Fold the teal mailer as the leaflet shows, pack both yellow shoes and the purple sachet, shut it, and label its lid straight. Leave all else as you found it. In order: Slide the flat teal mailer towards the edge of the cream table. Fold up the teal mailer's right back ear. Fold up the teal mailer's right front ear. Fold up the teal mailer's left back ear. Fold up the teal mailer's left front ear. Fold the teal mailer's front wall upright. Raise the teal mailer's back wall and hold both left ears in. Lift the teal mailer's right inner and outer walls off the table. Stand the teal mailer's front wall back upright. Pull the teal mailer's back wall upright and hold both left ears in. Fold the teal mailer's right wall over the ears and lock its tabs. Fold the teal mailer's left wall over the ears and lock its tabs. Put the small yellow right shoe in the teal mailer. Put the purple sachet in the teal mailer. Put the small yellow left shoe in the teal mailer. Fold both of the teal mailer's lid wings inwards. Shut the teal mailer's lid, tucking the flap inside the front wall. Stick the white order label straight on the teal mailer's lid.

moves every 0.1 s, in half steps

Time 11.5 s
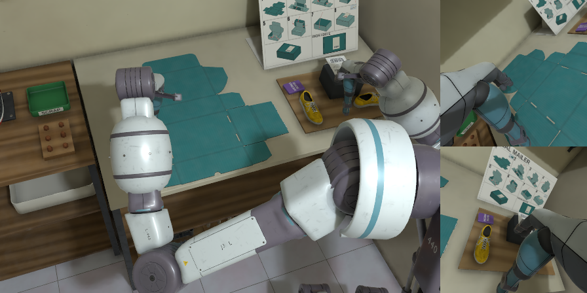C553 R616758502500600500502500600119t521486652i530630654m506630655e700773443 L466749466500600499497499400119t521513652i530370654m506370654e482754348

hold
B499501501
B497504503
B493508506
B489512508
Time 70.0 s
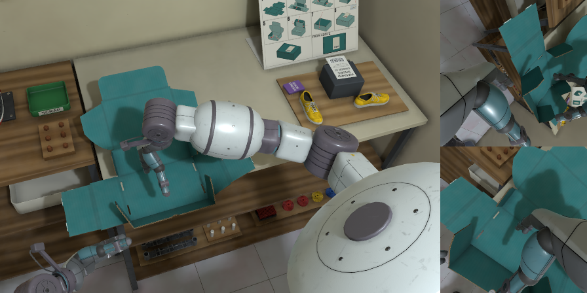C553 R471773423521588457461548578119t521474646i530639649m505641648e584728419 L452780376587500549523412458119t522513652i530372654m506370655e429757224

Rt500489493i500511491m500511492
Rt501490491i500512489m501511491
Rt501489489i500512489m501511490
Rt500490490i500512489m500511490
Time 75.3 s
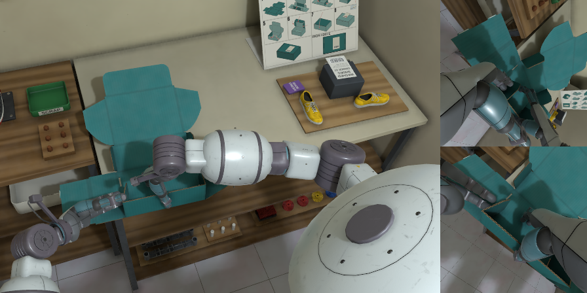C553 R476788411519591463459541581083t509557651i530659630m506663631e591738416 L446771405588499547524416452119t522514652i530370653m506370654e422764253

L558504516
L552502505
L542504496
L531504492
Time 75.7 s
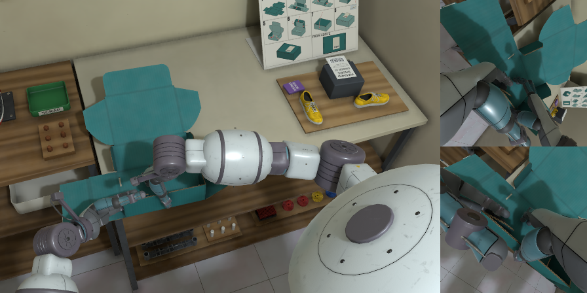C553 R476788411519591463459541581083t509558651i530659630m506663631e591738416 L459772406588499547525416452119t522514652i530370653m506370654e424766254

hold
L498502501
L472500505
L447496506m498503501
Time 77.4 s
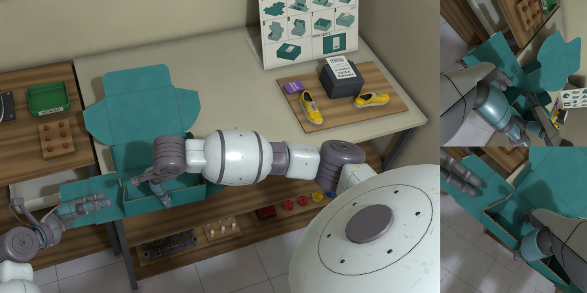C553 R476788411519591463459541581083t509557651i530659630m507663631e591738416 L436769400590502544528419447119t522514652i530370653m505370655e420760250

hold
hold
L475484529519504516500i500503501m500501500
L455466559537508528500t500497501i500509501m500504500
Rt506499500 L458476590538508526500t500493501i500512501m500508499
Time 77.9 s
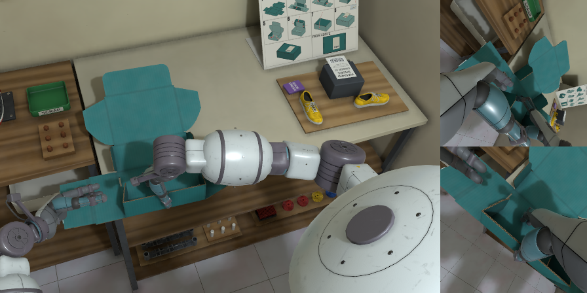C553 R476788411519591463459541581083t509558651i530659630m507663631e591738416 L431765406591505542534431436119t522513652i530374654m505371655e420762256

Rt508490503 L472498608532504520500t500490501i500512500m500510500
Rt506486503 L479510620529500514500t499489500i500510500m500510500
Rt503485503 L480512622529498512500t499490500i500510500m500510500
Rt502492501 L486514615524498512500t499490500i500510500m500511500
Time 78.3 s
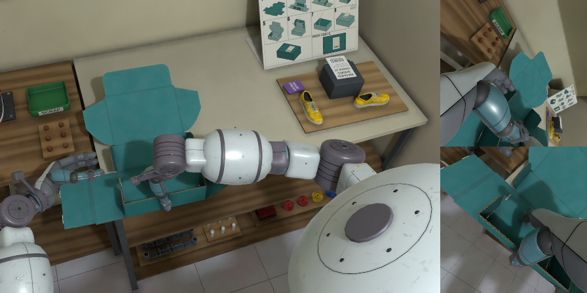C553 R476788412519591463459541581094t516546654i530659630m507661631e591738416 L427765427591507541538450423096t522501653i530388654m505382655e426770280

Rt503503500 L495514605521498509500t500489500i500510500m500511500
L512514584516498507500t500489500i500505500m500511500
L526514561510498504500t500489500i500505500m500511500
L540512536t500498500i500504500m500501500
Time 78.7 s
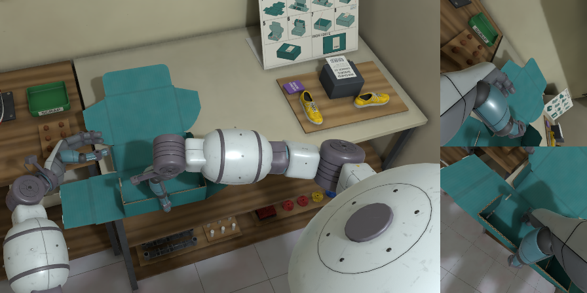C553 R476788412519591463459542581097t518543655i530659630m507661631e591738416 L428767448591506541541465416068t521487653i530398654m506398654e432772298

L549512521t501487499i500513499m500504499
L552512516t501500500i500502500m500502500
L550512517t500501500i500499500m500501500
L530510512t500503500i500495500m500501500
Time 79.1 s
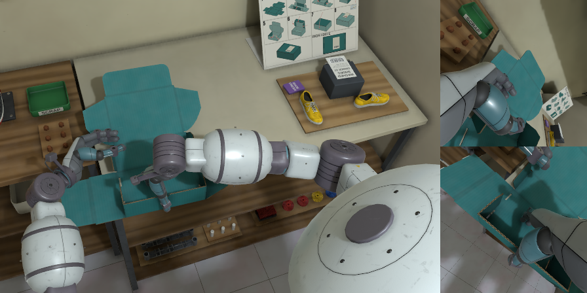C553 R476788412519591463459542581095t518545654i530659630m507661631e591738416 L439769451591507542541465416060t522483653i530404654m506401654e436776299

L509504505500500500500i500498500m500501500
hold
hold
L503514486
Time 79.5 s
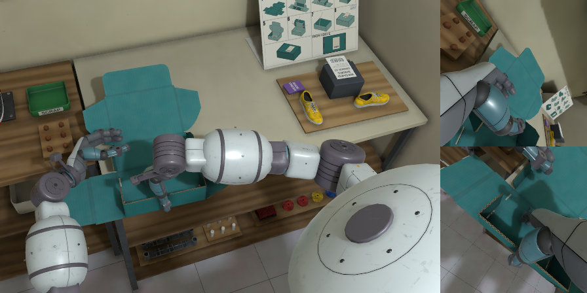C553 R476788412519591463459542581095t518545654i530659630m507661631e591738416 L441770451591507542541465416061t522483653i530402654m506401654e437776299

L510524470503502501500
L509518458509508501500
L507502452517514500500
L505502448520516501500
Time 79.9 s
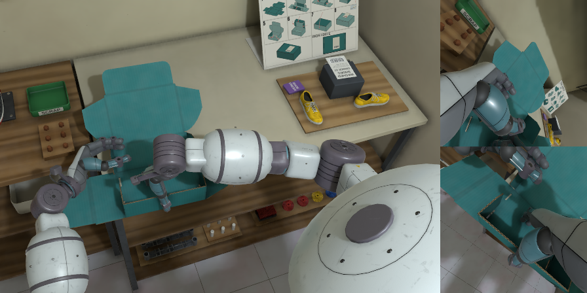C553 R476788412519591463459542581095t518545654i530659630m507661631e591738416 L443771443593505538537472412061t522483653i530402654m506401654e439779292

L506504446522516502500
L508510445520514503500m499502500
L511516446520512503500
L511520452520510503500
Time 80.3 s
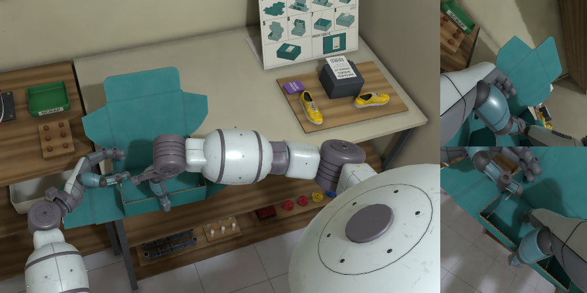C553 R476788412519591463459542581095t518545654i530659630m507661631e591738416 L445771432595503530530487406061t522483653i530402654m507401654e444784286

L510526460519506503500m498502500
L507528474519504503500
L504532488519502505500
L503536497519502505500
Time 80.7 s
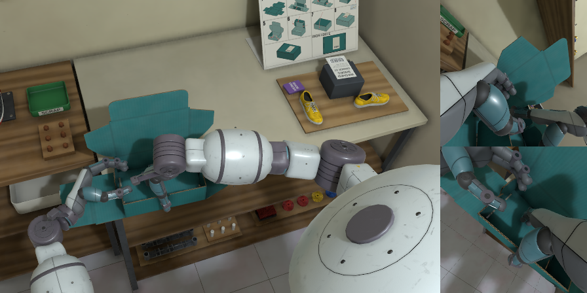C553 R476788412519591463459542581095t518545654i530659630m507662631e591738416 L446775424596502527527504404060t522483653i530402654m506402654e451788284

L503536501517502504500
L501532504509502501500t497500500
Rt501501500 Lt492502500m497499500
Rt504501500 Lt489503500
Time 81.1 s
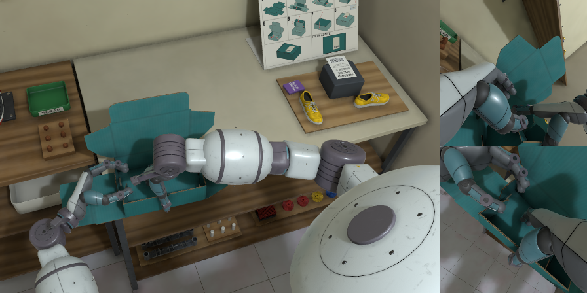C553 R476788412519591463459542581095t518546654i530659630m507662631e591738416 L447777423596503527526517405057t530480653i530402654m507403654e455789286

Lt487504500
R501520497t502477502i500499502m498496503 Lt485504499m496499500
R502504495t500439497i500495505m498493506 Lt484505499
R504484494484502493500t500446497i500492508m499489509 Lt483505499m495499500
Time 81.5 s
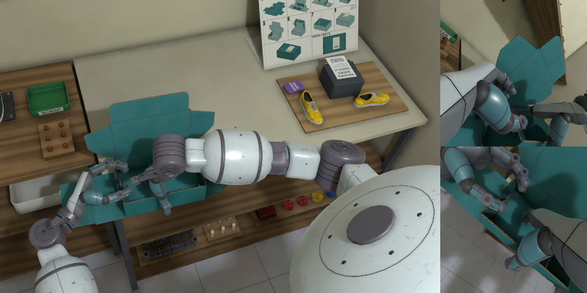C553 R476787411519591463459542581107t522534656i530659631m507663631e591738416 L447777423596503527526516405057t529479653i530402654m507403654e455789286

R502456506488502498500t500469497i500490510m499485512 Lt482506499
R499430520496502506500t500496499i500489510m500487510e509470516 Lt481507498
R501412536504504516500t500505500i500488509m500489509e527462519 Lt481507498m495498500
R511408545507504523500t500508500i500488508m500489508e549470519 Lt481507498
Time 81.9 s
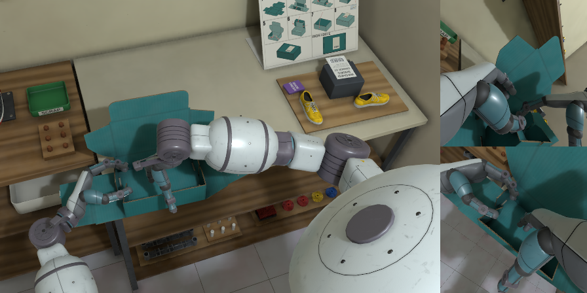C553 R477773414514591461458541581119t521494654i530645645m506644646e594733419 L447777423596503527526516405057t525479653i530402654m506402654e455789286

R534418553503502533500t500509500i500489507m500489507e591490511 Lt481508498
R563442555497500542500t500488497i500489506m500489506e632514497 Lt481509498
R588464558491496549500t500487498i500489505m500489504e671532475
R604482555487494555500t500492500i500489504m500489502e690544452 Lt480510497
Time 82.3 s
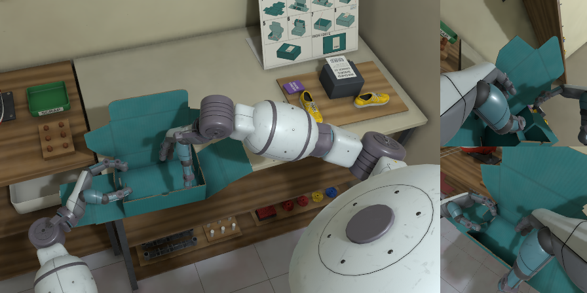C553 R488759424487591461448527581119t521490652i530631653m506631654e620734418 L447776423596503527526516405057t524479653i530402654m505401654e454789286

R613492556484494558500t500503501i500490502m500489501e696544430 L503530501t480510497m497499500
R619498556483494561500t500508501i500492501m500489500 Lt479511497m497499501
R622502552484496558500t500508501i500492500m500489500
R623512544484500552500t500508500i500491500m500489500 Lt479511497
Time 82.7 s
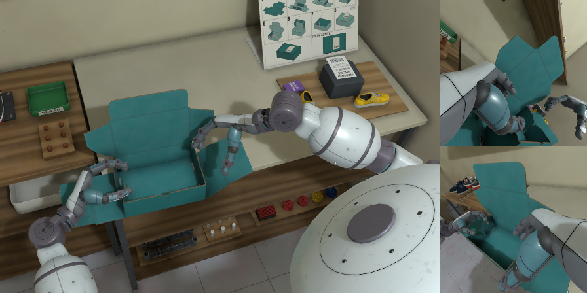C553 R512756434454574451436510576102t522495653i530618655m506616655e658741401 L447776423596503527526516405059t523480653i530402654m505401655e454789286

R619522534484502545500t500509500i500490500m500489500 Lt478511497m498500500
R619532528483504539500t500510500i500490500m500489500
R620540519482508531500t500511500i500490500m500489500 Lt478512496m498501499
R618548511482510524500t500511500i500490500m500489500 Lt477512496
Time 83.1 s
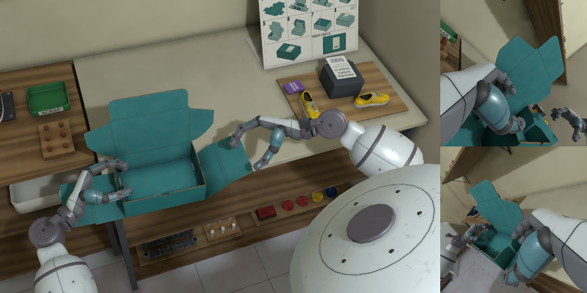C553 R534758439435554447436500577080t522505653i530607655m506604655e681744381 L447776423596503527526515405059t523481653i530402654m506401655e454789286

R607552503485512521500t500510500i500489500m500489500e569504414
R592556500487516520500t500510500i500489500m500489500e559502421 Lt482512498m498500500
R566562493490522519500t500510500i500489500m500489500 Lt495502500i500503500m500501500
R536570483497532519500t500510500i500489500m500495500 Lt498495500i500505500m500503500
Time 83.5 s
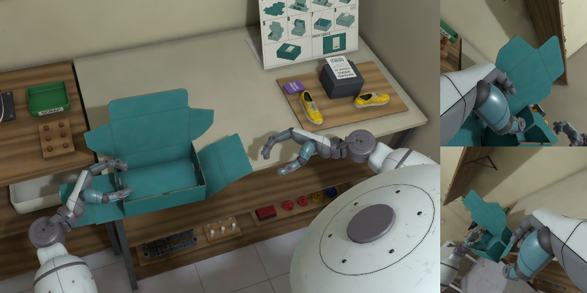C553 R557769439420536452447497585050t522520653i530592655m506588655e694746363 L447777423596503527526515405059t524481653i530403654m506402654e454789286

R512574476502540516500t500510500i500494500m500495500 Lt498493499i500505500
R493582471509548516500t500510500i500495500 Lt495497499i500502500m498501500
R481584469510550515500t500508498i500492498m500494499e467594373 Lt494502500i500499500
R485558478506534510500t500500499i500498500m500499500e472564414 Lt494504500i500497500m497500500
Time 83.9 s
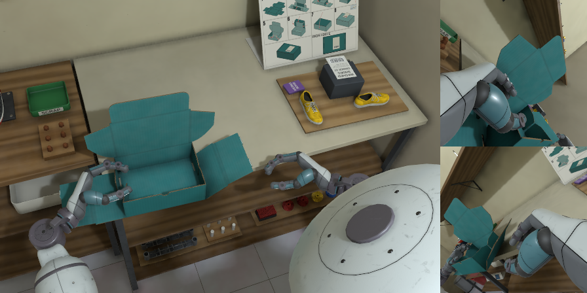C553 R556784435405527482478487597031t522532653i530583655m506583655e692762339 L447778423596503527526516405049t528474653i530407654m509403654e455789286

R493524494501514504500t500501500e487524467 Lt493505500m497500500
Rt500506499i500497499m500499499 Lt493505500i500498500m497499500
Rt502519496i500488497m500494498 Lt493505500
Rt500500501i500501500m500501500 Lt493505500i500499500
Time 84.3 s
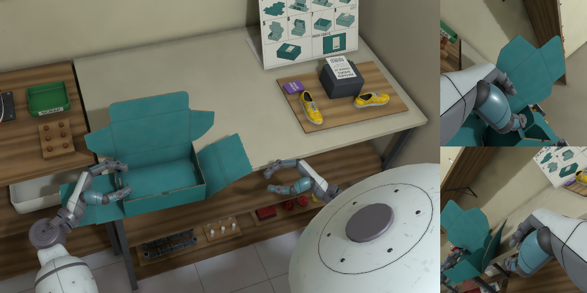C553 R556786434404525489485486598020t522539651i530577653m506580653e690765335 L447778423596503527526517405052t528476653i530404654m508403655e455789286

hold
R496506501 Li500499500
hold
Ri500501500
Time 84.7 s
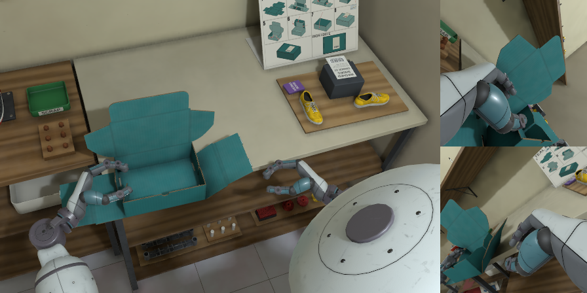C553 R556787434404525489485486598029t522534653i530582654m506583654e690765335 L447778423596503527526517405053t529476653i530403654m508402655e455789286

Lt493505500
hold
hold
Li500484500
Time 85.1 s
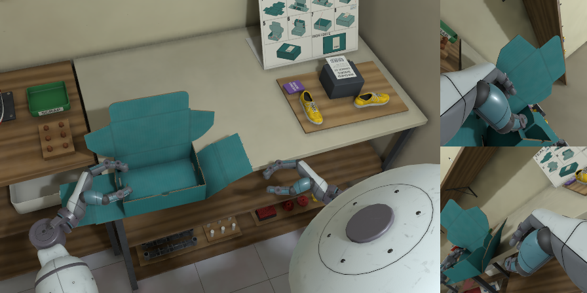C553 R556787434404525489485486598030t521533654i530583654m506583654e690765335 L447778423596503527526517405054t529477653i530402654m508402655e455789286

Li500485500
Li501481499
Li501484498
Li501487498
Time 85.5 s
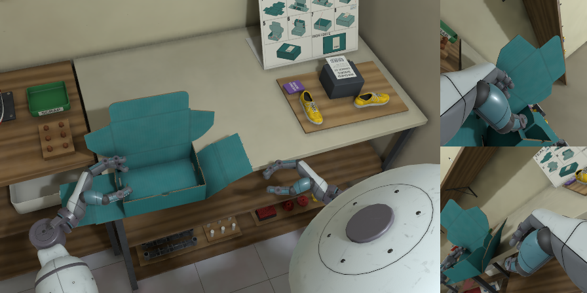C553 R556787434404525489485486598030t521533654i530583654m506583654e690765335 L447778423596503527526517405067t529477653i531378653m508402655e455789286

Li500491498
Li500494499
Li500495499
hold
hold
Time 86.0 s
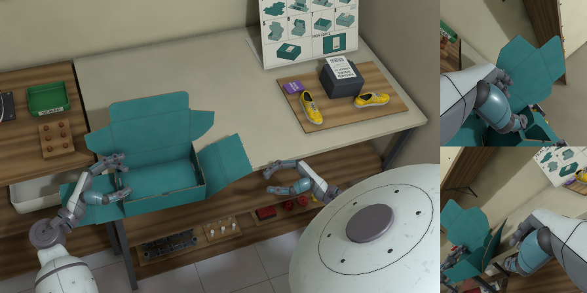C553 R556787434404525489485486598030t521533654i530583654m506583654e690765335 L447778423596503527526517405071t529478653i531370652m508402655e455789286

R471506498508498503500
R446510494516498507500
R437510493524498506500
R443502497530498505500
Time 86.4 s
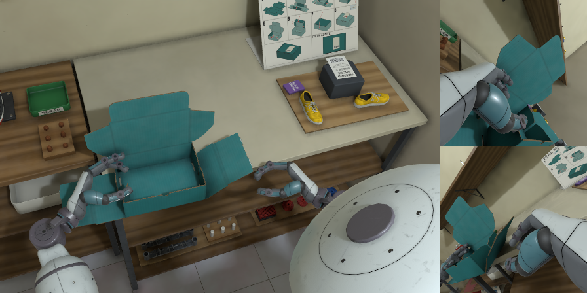C553 R547788433403523490484475595030t521533654i530583654m506583654e678777329 L447778423596503527526517405072t529478653i531369651m508402655e455789286

R447496502541500505500
R454490508549502504500e364578446
R455486511555502504500e364564462
R458484514556502501500e371550478
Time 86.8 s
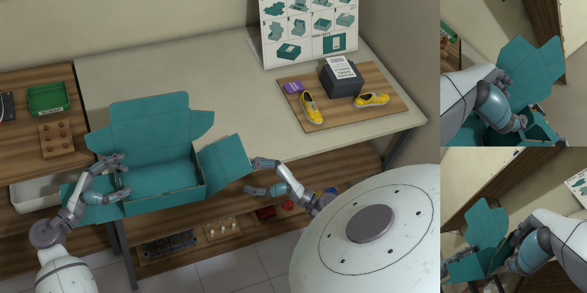C553 R539785434403523497485447583030t521533654i530583654m506583654e650794318 L447777423596503527526517405072t529478653i531369651m508402655e455789286

R470490512537500500500
R488498507513500501500
R500502504
hold
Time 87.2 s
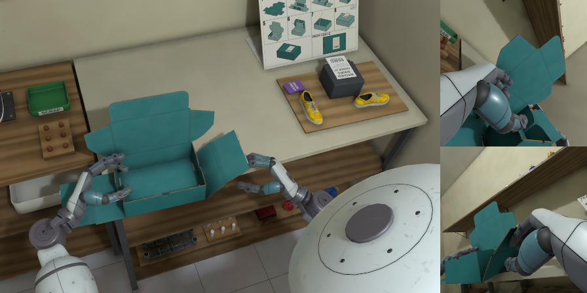C553 R534783435402522503487429569030t521533654i530583654m506583654e638798317 L447778423596503527526517405072t530478653i531369651m508402655e455789286

hold
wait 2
R497502503
hold
hold
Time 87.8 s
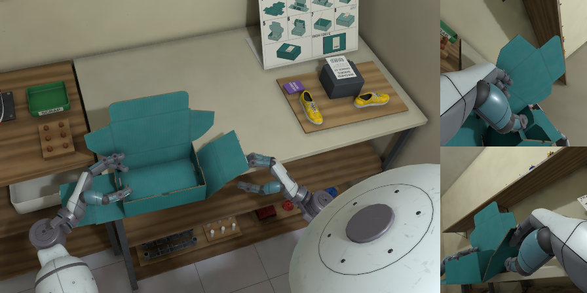C553 R534783435402522503487429569030t521533654i530583654m506583654e638798317 L447778423596503527526517405072t530478653i531369651m508402655e455789286

hold
Li500495499
hold
Li500495499
Li501495498
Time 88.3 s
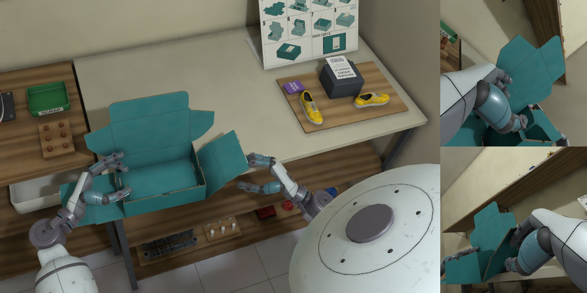C553 R534783435402522503487429569030t521533654i530583654m506583654e638798317 L447778423596503527526517405075t530478653i531364650m508402655e455789286

Li501494498
Li501495498
Li500496498
Li500495497
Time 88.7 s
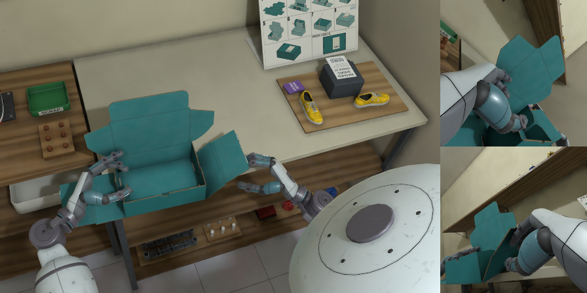C553 R534783435402522503487429569030t521533654i530583654m506583654e638798317 L447778423596503527526517405077t530478653i532359648m509402655e455789286

Li500494497
Li500498499
Li500502501
Li500504502
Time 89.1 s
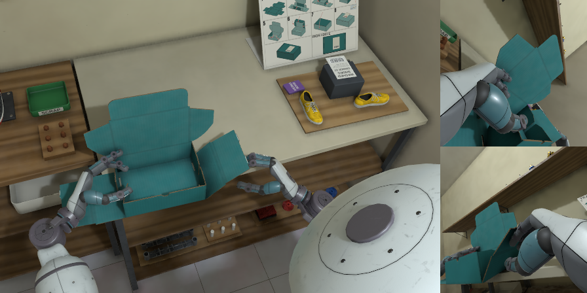C553 R534783435402522503487429569030t521533654i530583654m506583654e639798317 L447777423596503526526517405078t530478653i531358648m509401655e455789286

Li500506503
Li500499500
Li501490495
hold
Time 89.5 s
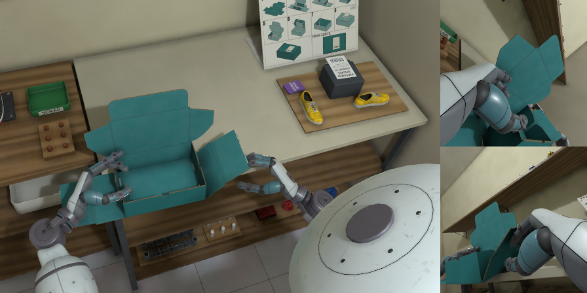C553 R534783435402522503487429569030t521533654i530583654m506583654e638798317 L447777423596503527526517405078t530478653i532358649m509401655e455789286

Li501490494
hold
hold
Li501493496
hold
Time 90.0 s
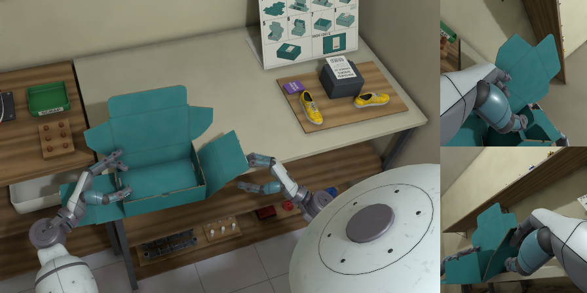C553 R534783435402522503487429569030t521533654i530583654m506583654e639798317 L447777423596503526525517405081t530478653i532355647m509399655e455789286

hold
hold
R480496508520504501500
R460490514542508503500e422518503
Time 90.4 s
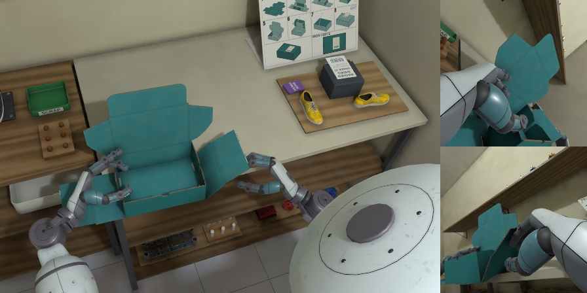C553 R534783436402522504487428568030t521533654i530583654m506583654e635799317 L447777423596503526525517405082t530478653i532353646m509399655e455789286

R448486514549508504500e420514515
R451486517548506502500e427510523
R457486517545500499500e459502544
R460488518541492494500e495494569
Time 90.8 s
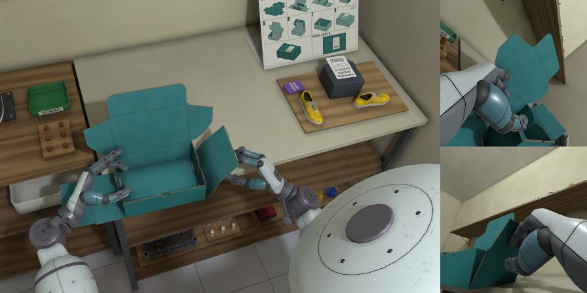C553 R523779439403515516491407535030t521533654i530583654m506583654e620801322 L447777423597503526525517405082t530478653i533353646m509398655e455789286

R467486520533478485500
R471486520526466473500e537472619
R477484522523458465500i500501501
R477484522519454462500
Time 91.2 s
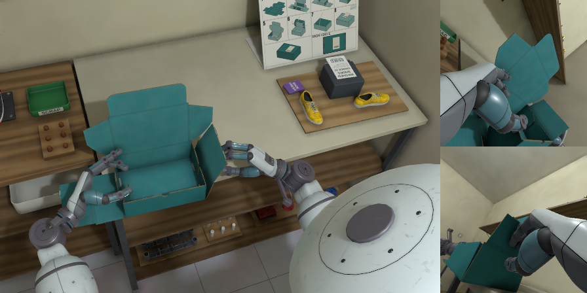C553 R517776442404529500471405509030t522533654i530582654m506583654e626795346 L447777423596503526525517405082t530478653i532353646m509398655e455789286

R475482523519452460500
R474484521517456463500i501502500
R482490514510474477500i500501500
R493498505502490488500
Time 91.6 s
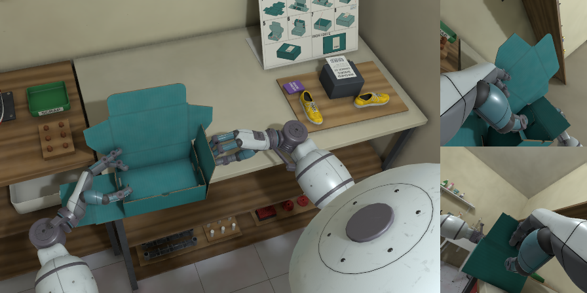C553 R513773445417552479450414487030t522533654i530584655m506583654e629782372 L447777423596503526525517405082t530478653i533353646m509398655e455789286

R498504501i500499500
R499500503500500500500
hold
R494502502499500498500
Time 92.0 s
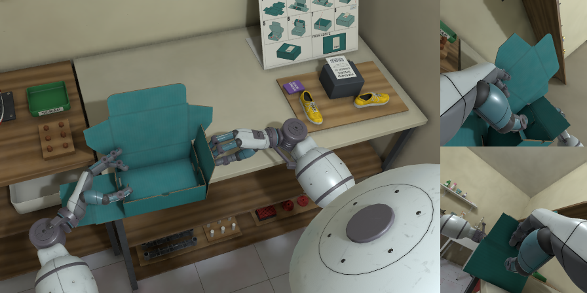C553 R513773444418553478449415486030t522533654i530583655m506583654e630782373 L447777423596503526525517405082t530478653i533353646m509398655e455789286

R481500501501500493500
R466496496505500485500m499501501
R455500494507500474500
R451506496508500467500
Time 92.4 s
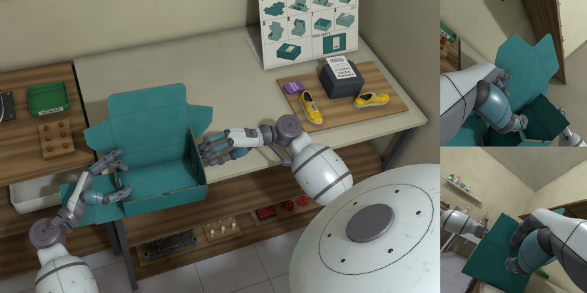C553 R509773444422559479443420484030t522533654i530582655m506584655e630779377 L447777423596503526525517405082t530478653i533353646m509398655e455789286

R453510495510500461500
R457514495512500459500i499503500m501500499e508452557
R466516496514500454500e508444564
R475518497514500449500i500501500
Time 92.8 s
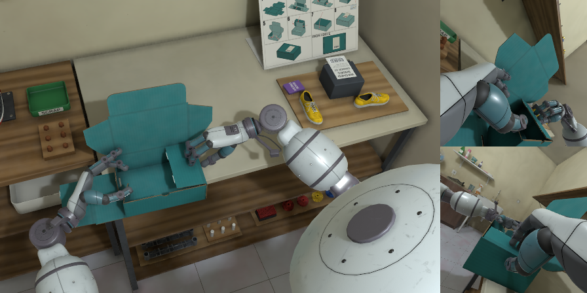C553 R500776442447584486420445478030t521533654i529583655m506583654e631769389 L447777423596503526525517405082t530478653i533352645m509398655e455789286

R480520499513502447500m500501501
R482522498513502447500
R485526500513500447500i500499500
R485528500513500447500m500498501
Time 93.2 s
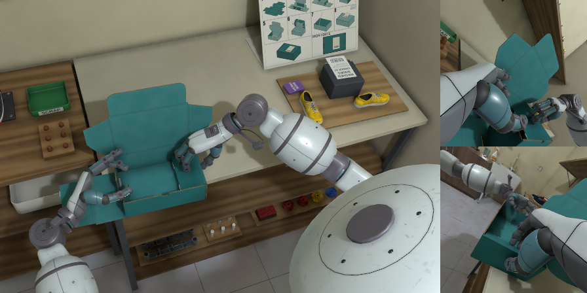C553 R498780442483598496405482475031t521533654i530584655m506585655e626757402 L447777423596503526525517405082t530478653i533352645m509398655e455789286

R487532501512500454500
R492534501509500464500
R494536502507500474500m500498500
R494534502505500481500
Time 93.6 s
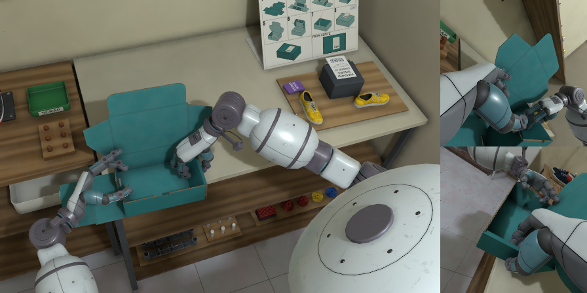C553 R498787442511599503404511475031t521533654i530583655m506584655e616751408 L447777423597503526525517405082t530478653i533352645m509398655e455789286

R496524501m500498499
hold
hold
hold
R500504504t500505500m500499500
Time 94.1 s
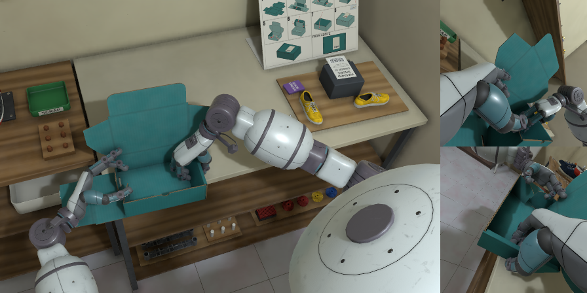C553 R498790441515599504404516475030t521533654i530583655m506584655e615751409 L447777423596503526525517405082t530478653i533352645m509398655e455789286

R502504506499498503500t500506500
R502502506498498505500t500506500
R502502506498500505500t501512497i500491498m500494498
R502504506497500508500t502524491i500482494m500489496
